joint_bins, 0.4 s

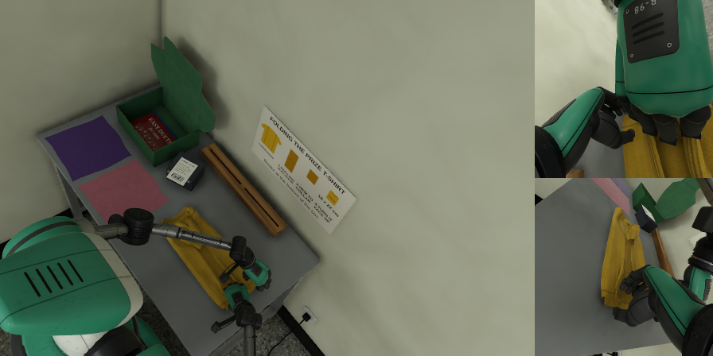R joints 47 58 -71 107 76 -38 -33, 432 -124 35, 13 2 -99, 32 95 6, 36, tips 15 21 124, 21 72 125, 4 72 125, -13 73 122, -28 74 109. L joints 59 2 -68 58 60 -54 -28, 536 -118 39, 9 9 -99, -30 95 6, 35, tips 15 -22 124, 21 -72 125, 4 -72 125, -13 -72 122, -27 -74 109. Torso joints 313. Base. Camera 7 -356 1534, 48 30 -82, 74 -64 19

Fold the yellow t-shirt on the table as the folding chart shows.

127 128 128 128 127 129 128 95 128 128 128 128 128 128 128 128 128 128 128 128 128 128 128 127 127 128 126 128 129 127 92 128 128 128 128 128 128 128 128 128 128 128 128 128 128 128 128 128 128 128
